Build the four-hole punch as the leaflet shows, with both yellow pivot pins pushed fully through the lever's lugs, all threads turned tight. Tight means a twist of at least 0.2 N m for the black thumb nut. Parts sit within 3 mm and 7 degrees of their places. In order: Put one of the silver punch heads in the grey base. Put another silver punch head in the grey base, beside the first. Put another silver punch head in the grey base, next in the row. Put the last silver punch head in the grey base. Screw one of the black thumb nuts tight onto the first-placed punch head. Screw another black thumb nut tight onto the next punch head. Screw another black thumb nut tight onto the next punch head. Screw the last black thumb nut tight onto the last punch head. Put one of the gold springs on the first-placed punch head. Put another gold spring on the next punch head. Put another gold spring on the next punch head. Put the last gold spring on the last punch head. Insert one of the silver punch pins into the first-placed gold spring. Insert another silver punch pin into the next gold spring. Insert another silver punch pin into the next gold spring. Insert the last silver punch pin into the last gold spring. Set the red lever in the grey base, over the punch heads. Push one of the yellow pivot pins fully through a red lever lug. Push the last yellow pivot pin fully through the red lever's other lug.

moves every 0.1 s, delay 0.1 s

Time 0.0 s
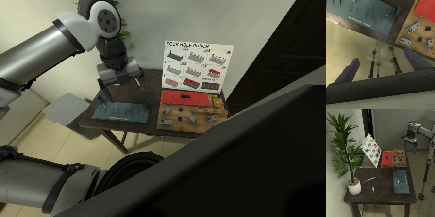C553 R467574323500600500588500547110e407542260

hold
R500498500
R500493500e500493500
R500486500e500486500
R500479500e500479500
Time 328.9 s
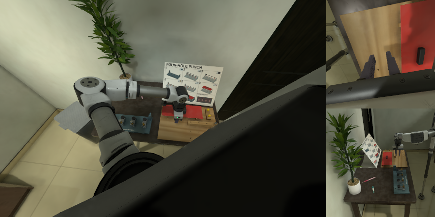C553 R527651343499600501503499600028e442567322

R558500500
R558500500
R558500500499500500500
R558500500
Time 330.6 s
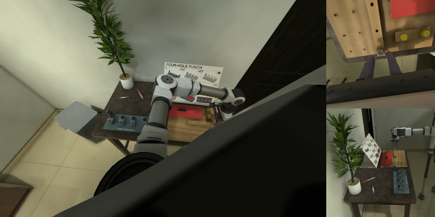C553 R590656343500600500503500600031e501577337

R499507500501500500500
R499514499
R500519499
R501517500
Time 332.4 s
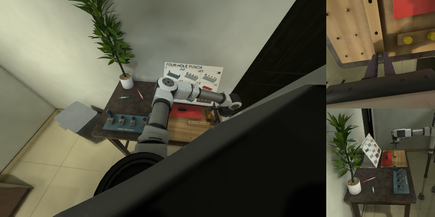C553 R590660343500600501503499600015e502579337

R496472500
R482468500
R466471500
R451479500
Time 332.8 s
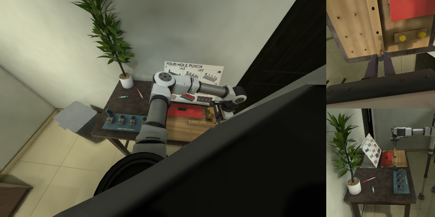C553 R583646343500600502503498600015e493571337

R443487499
R440494499
R439497499
R439499499
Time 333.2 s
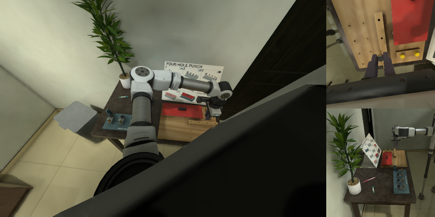C553 R559643342501600502503498600015e470567334

R439500499
R439500499
R439501499
R439501499
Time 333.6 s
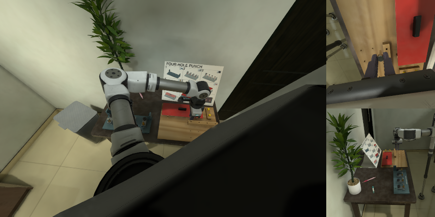C553 R534643342500600501503499600015e447564325

R440500499
R440500499
R439500499
R439500499
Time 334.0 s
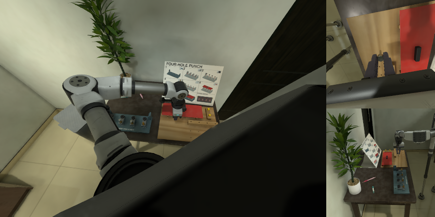C553 R513643341500600501503499600015e427561309

R440500499
R440501499
R440501500
R441503500
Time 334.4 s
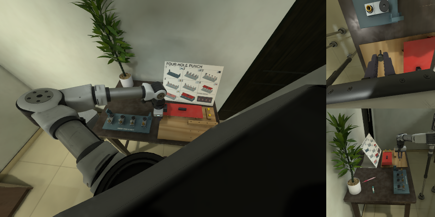C553 R485643341500600501503499600015e414559290

R445504500
R458506499
R474507499
R488506500
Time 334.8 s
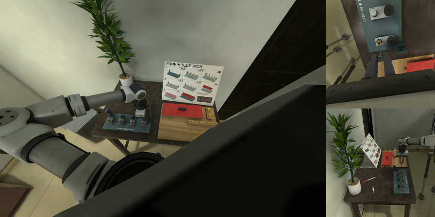C553 R467645340500600501502499600015e408560277

hold
hold
hold
R500501500
R501503501
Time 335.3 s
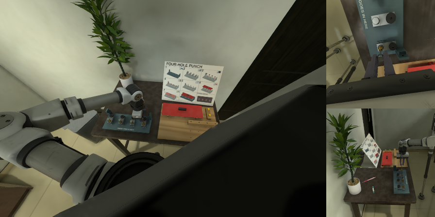C553 R466646341499600501503499600015e408560276

R501505501
R501505501
R500505500
R500505500
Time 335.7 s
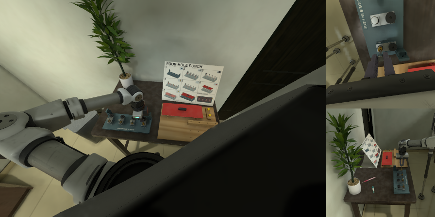C553 R466648341499600501502499600015e408561277

R500506500
R500506500
R500506500
R500506500
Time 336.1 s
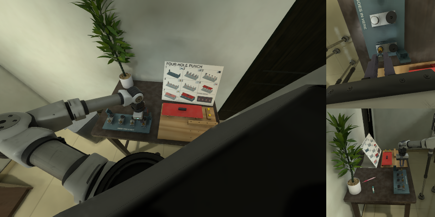C553 R466651341499600501503499600015e408562278

R500506500
R500505500
R500505501
R500506501
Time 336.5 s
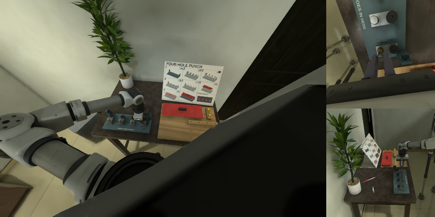C553 R466653341500600501503499600015e408564278

R500506500
R500506499
R500506500
R500506500
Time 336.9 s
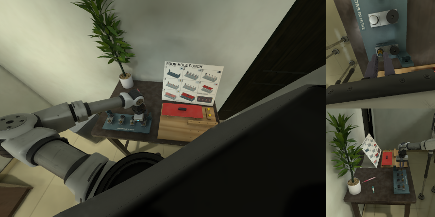C553 R466655341499600501503499600015e408565279

R500505500
R500504500
R500503500
hold
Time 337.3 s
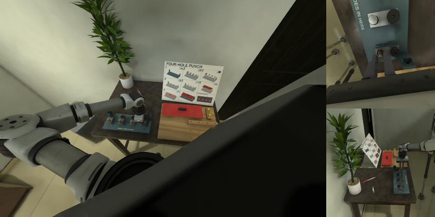C553 R466657341499600501503499600015e408566279

hold
R500501500500500500510
hold
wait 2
R501498500
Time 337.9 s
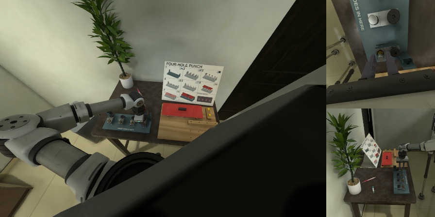C553 R466657341499600501503499600025e408566279

R501492500
R503485501500499500506
R514480507500491500500
R529478514499482500507
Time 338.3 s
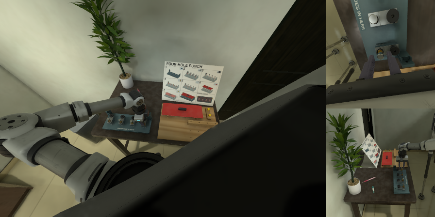C553 R468652342499600501498499600031e408564280

R542482520499474500500
R548489522499470500507
R550495522500469500500
R550498523500469500507
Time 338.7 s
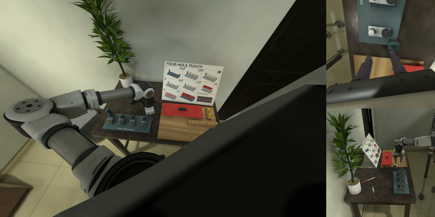C553 R487647350499600500460500592045e418563297

R551499523500468500500
R551500523500468500508
R551501523500468500500
R550501523500468500507
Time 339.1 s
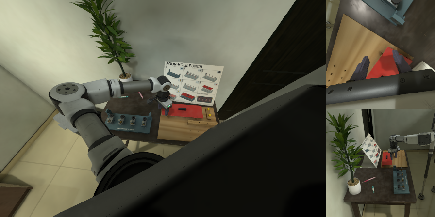C553 R505647359500600499428500569060e433566315

R551503523501469500500
R550505522501469500506
R548510521500470500500e543515526
R543514519500473500500
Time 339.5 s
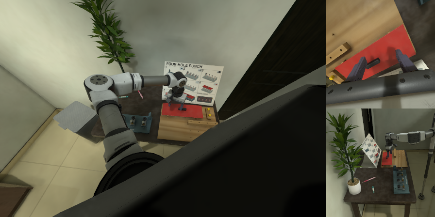C553 R525648368500600500405500532073e450569327

R529517513501482500500
R515516507501491500500
R504509503
R501503501500499500500
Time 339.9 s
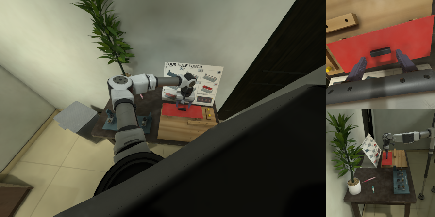C553 R536655373500600499400500510073e459575331

hold
R500500500
hold
R499504501501500500500
R499509501
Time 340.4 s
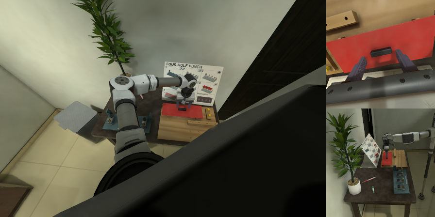C553 R536656373500600500400500509073e459575331

R499516501501499500500
R499519501
R500517500
R500513500
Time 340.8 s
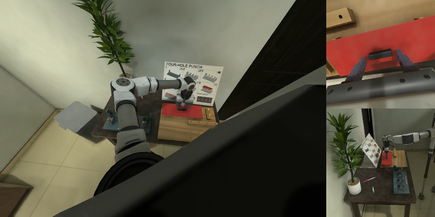C553 R536663373500600501400500508073e460578331

R500507500
hold
hold
R500500500500500500478
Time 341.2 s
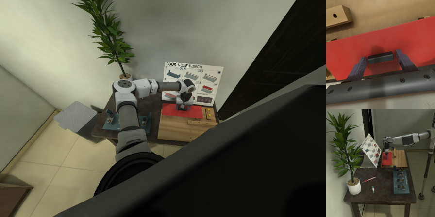C553 R536664373500600501400500508073e460579331

hold
hold
hold
hold
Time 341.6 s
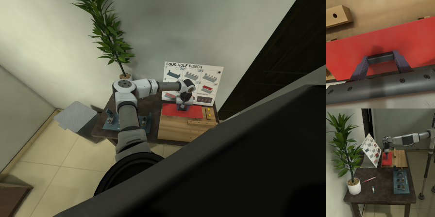C553 R536664373500600501400500508060e460579331

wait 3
R499492500
R497482499
R491466498
R483455496499500500500
R470455494498500500500
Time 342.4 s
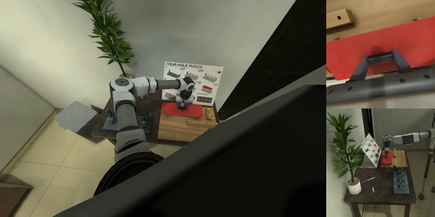C553 R533656372500600501400500508060e455572329

R458463491497500500500
R449475488497500500500
R445484488497500500500
R443493487496500501500
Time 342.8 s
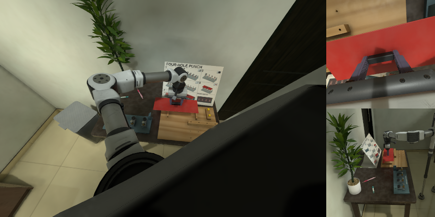C553 R513642368500600497400500508060e439565320

R442496487496500501500
R443498486496500501500
R442499487497500501500
R442499487496500501500
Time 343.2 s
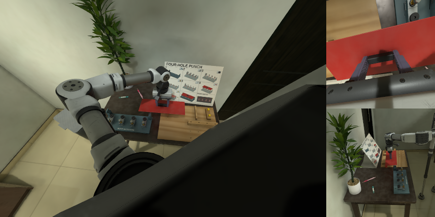C553 R493641363499600492400500509060e425563307

R442499487496500500500
R443499487496500500500
R443500486497500501500
R443500486497500501500
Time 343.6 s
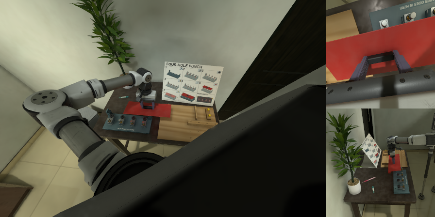C553 R469641358499599487400500509060e415562293

R443500487497500501500e483501468
R444501488496500500500
R449503489497500500500
R461505491498500501500
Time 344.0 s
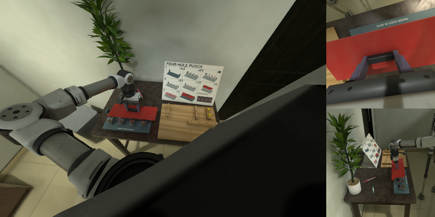C553 R446641352498598482400500509060e409562281

R476506494499500501500
R489504498
hold
R500499500
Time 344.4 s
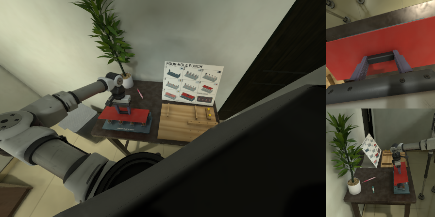C553 R437643350498598481400499509060e408563279

hold
hold
R500502500499500500500
R500504500
R501505500
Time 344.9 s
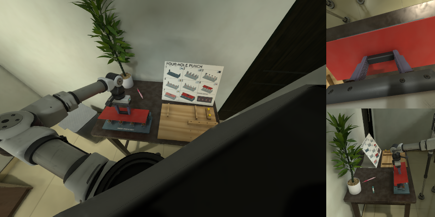C553 R437644350498598480400499509060e408563279

R500505500
R500505500
R500505500
R500505500
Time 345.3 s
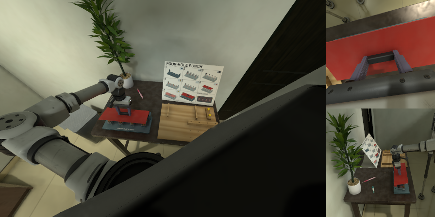C553 R437647350497598480400499509060e408565280

R500505500
R500503500
R501502500
R501501501
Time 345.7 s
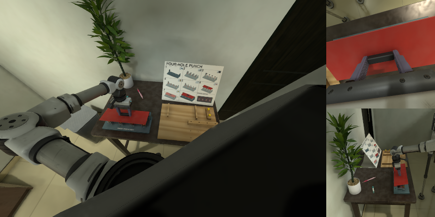C553 R437649350497598480400499509060e408566280

R500501502
R500501502502500500500
R500502500505500499500
R500503499507500499500
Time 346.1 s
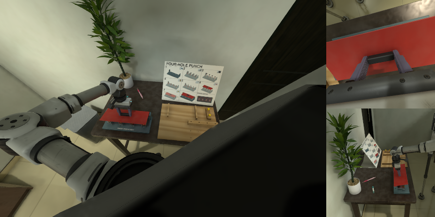C553 R437650350498599484400499509060e408566279

R500503499507500499500
R500504499507500499500
R500504499507500499500
R500504499508500499500
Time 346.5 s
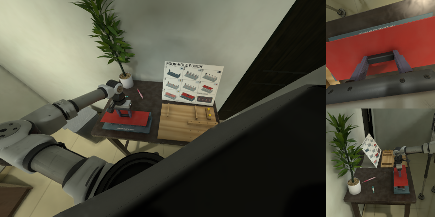C553 R437652350499600493400499509060e406567273

R500504499508500499500
R500503499506500499500
hold
R500501500
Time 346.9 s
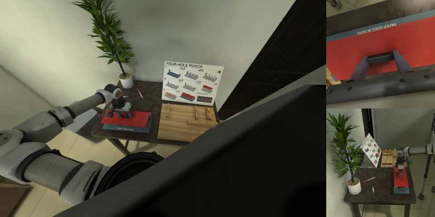C553 R436657349499600501400499509060e404572268

hold
hold
R501501500501500500512
hold
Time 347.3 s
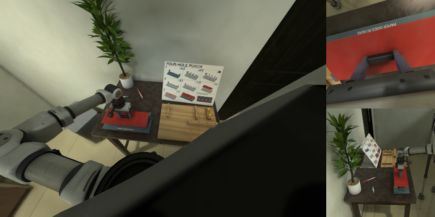C553 R437653349499600501400499509060e404568268

hold
hold
R500501500500500500500
hold
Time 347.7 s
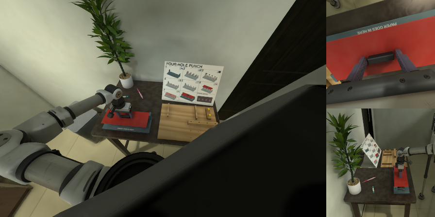C553 R437653349499600501400499509072e404568268

R500496500
R500488500
R508479502502503500500
R523474505504507499497
R538477508507512499500
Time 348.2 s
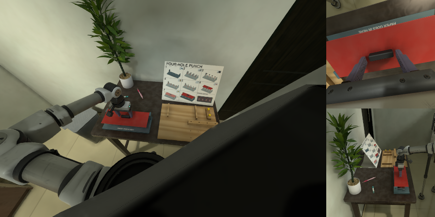C553 R441646350500600504401499513072e404565268

R549487511509515498500
R554495512510517497500
R555499512509517496495
R555500512510517496491
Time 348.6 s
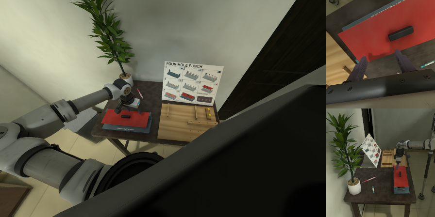C553 R461647355505599516406499535064e405570274

R556500511510517496500
R556499511509517495500
R556498511509517494500
R556499511509517493494
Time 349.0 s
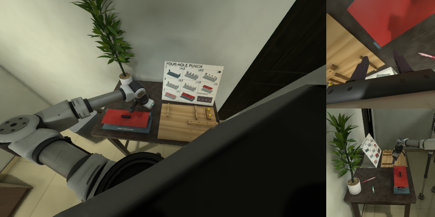C553 R484642360516595526417499556060e409570284

R557499510508517493500
R557499510507517493497
R557499510507517492500
R556499510507517492497
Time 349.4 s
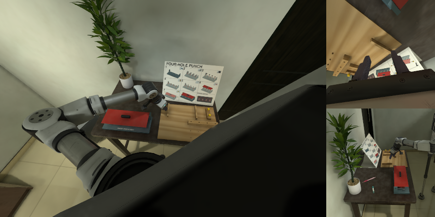C553 R505642363530591529431499572051e415577295

R556498509507517492500
R556498509506517491497
R557498508506517490500
R557498508505517490497
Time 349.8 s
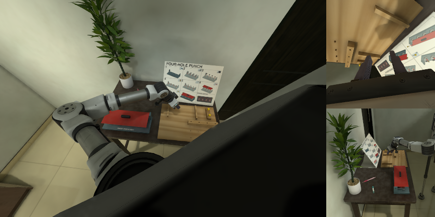C553 R531642367550582527453499588045e424584306

R557498508504517490500
R556498508504517490497
R556498507503517490500
R556497507503517490497
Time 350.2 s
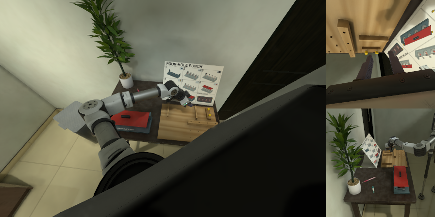C553 R554641371566574517476499597039e437592316

R556497507502517489500
R555500507501516489497
R554505506501516489500
R547516505501514491500
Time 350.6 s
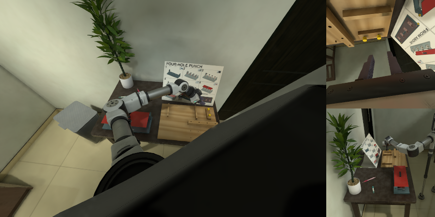C553 R574641373577564503496500600033e454603324

R535532504500511493500
R520538503500506496500
R508533501
R502519500
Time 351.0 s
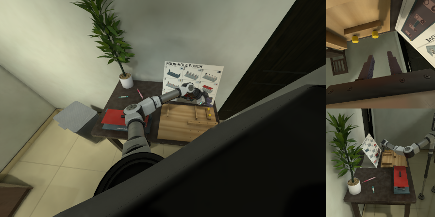C553 R587654375581558492510499600033e467614324

R500508500500500500500
hold
hold
hold
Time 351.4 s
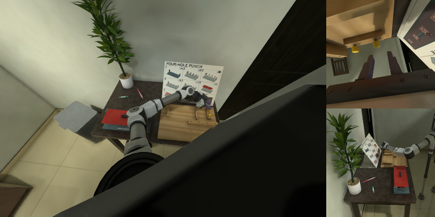C553 R587656375581557492510499600033e467615324

R500506498
R500513497
R500517498
R500515500
